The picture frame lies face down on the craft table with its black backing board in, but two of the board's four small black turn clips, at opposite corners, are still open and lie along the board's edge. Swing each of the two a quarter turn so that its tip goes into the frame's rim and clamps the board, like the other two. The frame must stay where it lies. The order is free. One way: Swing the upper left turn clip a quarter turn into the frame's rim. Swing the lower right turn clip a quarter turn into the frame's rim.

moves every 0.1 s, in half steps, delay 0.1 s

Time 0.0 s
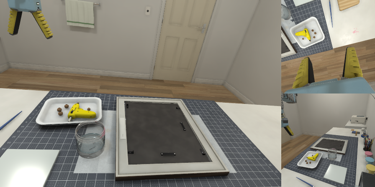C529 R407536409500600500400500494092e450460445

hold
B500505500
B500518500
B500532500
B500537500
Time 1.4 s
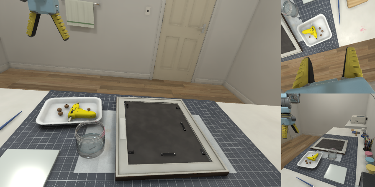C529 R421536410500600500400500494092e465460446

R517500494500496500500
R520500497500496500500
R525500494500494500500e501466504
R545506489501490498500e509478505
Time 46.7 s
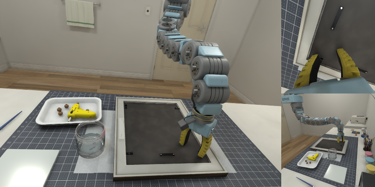C529 R560603351504600496430506571049e551533411

hold
R495506502500502500510
R496492501500502500517
R496472499e488468498
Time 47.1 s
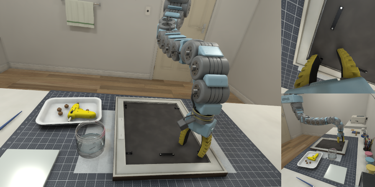C529 R560603351504600496430505572059e551533410

R499456496e485452499
R499466497e488462498
hold
hold
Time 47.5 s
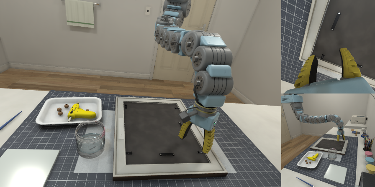C529 R560596351504600496431506572066e549525410

hold
R501498498
R500494500
R500486500e499486502
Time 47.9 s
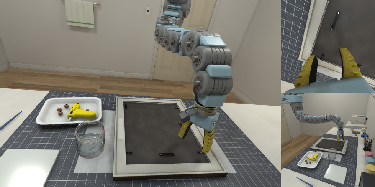C529 R560596351504600496431506572066e549525410

R500476500e500474500
R501466498e502464501
R501458498e502458501
R500450500e500454500
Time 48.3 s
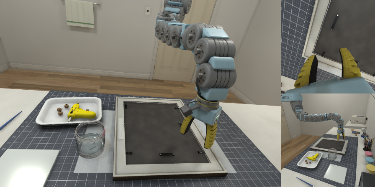C529 R560589351504600496431506572066e549520410

R500454500e500458500
R500458500e500460500
R500464500e500464500
R500470500e500468500
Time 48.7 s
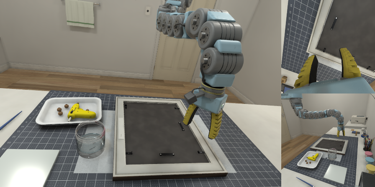C529 R560579351504600496431506572066e549510410

R499470502e499468502
R500468500e501466503
R500464500e500464500
R503466499e502464501
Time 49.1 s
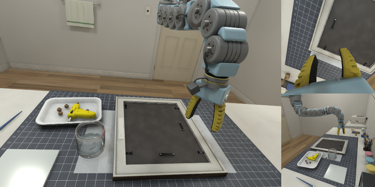C529 R560572351504600496431506572066e549503410

R500470500e500468500
R500468500e500468500
R500466500e500470500
R500470500e500472500
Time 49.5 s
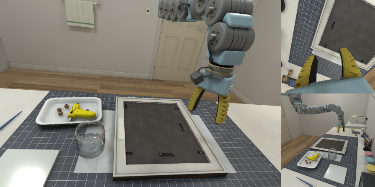C529 R560565351504600496431506572066e549496410

R500472500e502472501
R500466500e502466501
R500462500e500460500
R498460499e500458500
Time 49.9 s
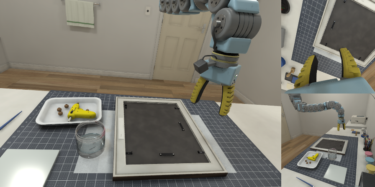C529 R560557351504600496431506572066e549489410

R500458500e500458500
R500460500e499460502
R499468502e499466502
R500466500e500464500
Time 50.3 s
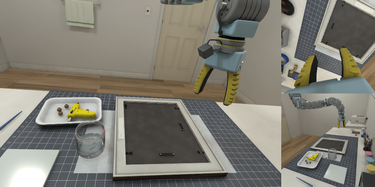C529 R560549351504600496431506572066e549480410

R503464499e503464499
R501468498e503466499
R500480500e500472500
R497492501e497486501
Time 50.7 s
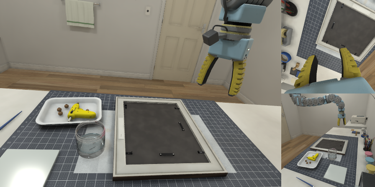C529 R560542351504600496431506572066e549472410

hold
hold
hold
hold
R483510511500498500497
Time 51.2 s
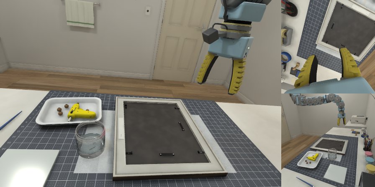C529 R560541351504600496431506572066e549470410

R464522523502496501500
R446536538501496503500
R437540543501494503500
R432548552503492503500
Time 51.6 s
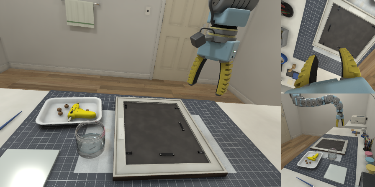C529 R553546355503600496429505570064e544475414

R433548550503492503500
R436548553504494501500e449516541
R438548554502494501500e444508541
R440550555501494503500
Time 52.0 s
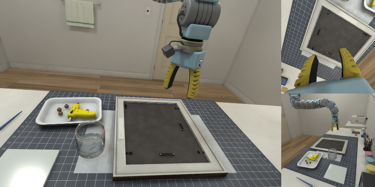C529 R538556367501600499425502566064e533481424

R446550555503494503500
R459538542501494503500
R472526530
R479522522502496501500e477488504
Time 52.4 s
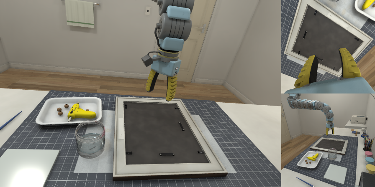C529 R527567378499600500422499563064e524482432

R479522522502496501500
R473524528502496501500
R470538542502496501500
R463546548501496503500e485456488
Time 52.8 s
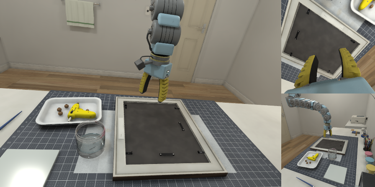C529 R521572383498600501420498561064e519481434

R456552556501494503500e492464480
R456554561503494503500e497484484
R459556560503494503500e491508495
R464554557501494503500
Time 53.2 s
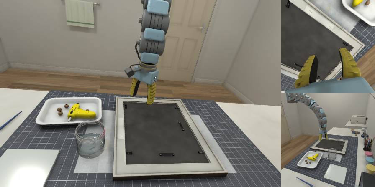C529 R513584395497600503418496557064e516475431

R472548554501494503500
R480536542501494503500e487522517
R491520520e492516510
Re498504506
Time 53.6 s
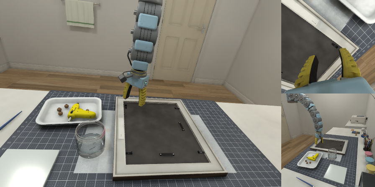C529 R506594407495600504416494553064e513481433

hold
hold
R499516497501500503500
R499532497
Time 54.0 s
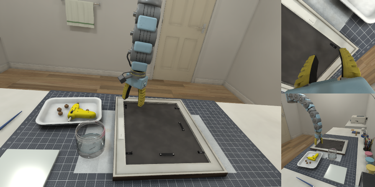C529 R506595407495600503415494553064e512481434

R503532499e495534496
R501526503e493532506
R502524505e497524509
R504522506500502500496e498522506
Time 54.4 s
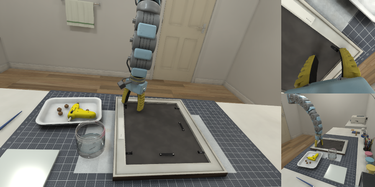C529 R506602407494600504416493553064e511488433

R505516508500508500500e498516510
R507516509500512500489e499518508
R509516510502516501500e502514505
R514516509502518501500
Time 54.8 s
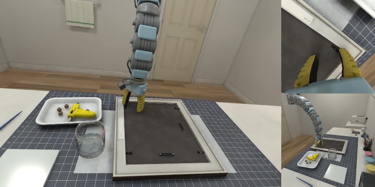C529 R506602407493600504418493557059e511489435

R512516509502514501500
hold
hold
hold
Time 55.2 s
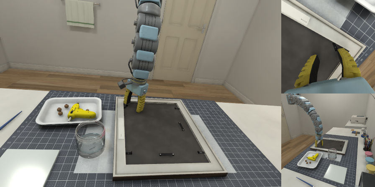C529 R507602407493600504423492563056e512489434

hold
R505504504503500499505
R504496501501500498508
R497496497499502497500
R491502495497502497500
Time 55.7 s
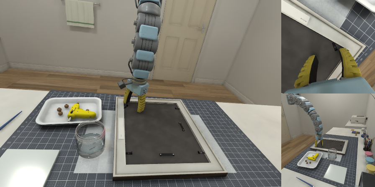C529 R507602407494600505423492563065e512489435

R496514499
R503520503499500497494
R506518507500506500500
R505514508504512501489
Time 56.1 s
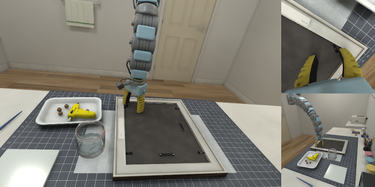C529 R507603406496600503423495564063e510490436

R508514507504514501500
R511516506503514503490
R509516505503512503500
R509516505503508503493
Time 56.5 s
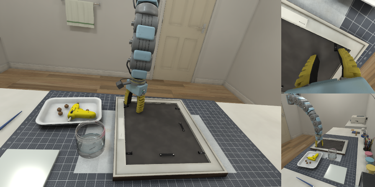C529 R507603406497600503429496570054e510490435

R509516505506506502500
R507516505506504502500
hold
hold
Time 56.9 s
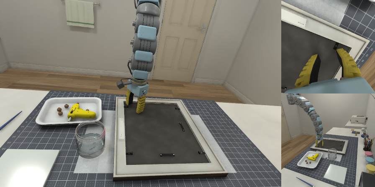C529 R508603406496600503433495574050e511490434

hold
R502504505504498501510
R501490503504498501517
R501470498
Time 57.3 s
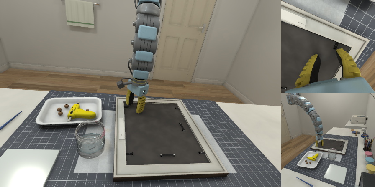C529 R508603406496600504433495574049e511489434

R499448496
R498442499e514442497
R497446501
R498466499
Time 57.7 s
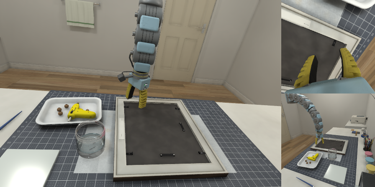C529 R509593406496600504432494573066e513481434

hold
hold
R501500503
hold
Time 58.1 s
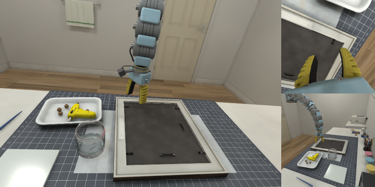C529 R508589406496600505432493573066e514477435

hold
hold
hold
hold
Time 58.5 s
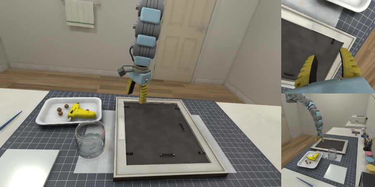C529 R508589406496600505432493573066e514477435

hold
hold
hold
hold
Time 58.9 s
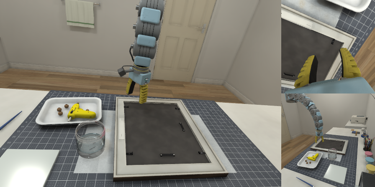C529 R508589406496600505432493573066e514477435

done
